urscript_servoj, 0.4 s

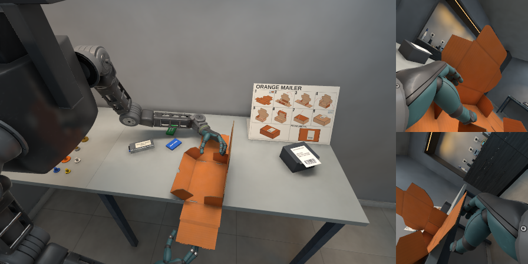R joints -15 5 3 72 128 -55 -42, 406 -136 825, 23 97 7, 97 -23 -1, 67, tips 15 6 124, 21 88 125, 4 88 125, -13 88 122. L joints 0 17 6 79 109 -68 -31, 489 205 939, -7 -97 -24, -95 14 -28, 77, tips 19 -1 124, 21 -92 126, 4 -92 125, -12 -92 122. Torso joints 463. Base. Camera 505 -424 1607, -9 75 -66, 99 10 -2
servoj([-0.2705, 0.0787, 0.0455, 1.2499, 2.2410, -0.9676, -0.7372]) # right
rq_move(76) # right
set_thumb([0.015, 0.006, 0.124]) # right
set_index([0.021, 0.088, 0.125]) # right
set_middle([0.004, 0.088, 0.125]) # right
set_ring([-0.013, 0.088, 0.122]) # right
servoj([0.0002, 0.2944, 0.1096, 1.3712, 1.9051, -1.1918, -0.5417]) # left
rq_move(52) # left
set_thumb([0.019, -0.001, 0.124]) # left
set_index([0.021, -0.092, 0.126]) # left
set_middle([0.004, -0.092, 0.125]) # left
set_ring([-0.012, -0.092, 0.122]) # left
set_torso([0.463])
set_base([0.000, 0.000, 0.0000])

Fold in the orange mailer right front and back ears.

servoj([-0.2750, 0.0856, 0.0486, 1.2549, 2.2403, -0.9690, -0.7309]) # right
rq_move(67) # right
set_thumb([0.015, 0.001, 0.124]) # right
set_index([0.021, 0.092, 0.125]) # right
set_middle([0.004, 0.092, 0.125]) # right
set_ring([-0.013, 0.093, 0.122]) # right
servoj([-0.0073, 0.2919, 0.1087, 1.3695, 1.9027, -1.1904, -0.5413]) # left
rq_move(33) # left
set_thumb([0.011, 0.006, 0.123]) # left
set_index([0.021, -0.091, 0.126]) # left
set_middle([0.004, -0.093, 0.125]) # left
set_ring([-0.015, -0.092, 0.122]) # left
set_base([0.000, 0.000, -0.0001])
